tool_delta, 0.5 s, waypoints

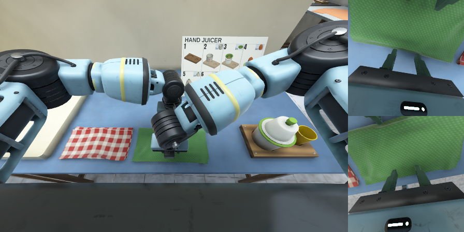R -13 446 159, 0 99 11, 100 0 -2, 48. L -6 443 275, 0 100 -9, -100 0 0, 47. Base. Head 0 54. Camera 496, 0 81 59, 100 0 0

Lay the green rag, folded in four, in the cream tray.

R495500535499500500500 L506502540500500500500 B500500500 E499500
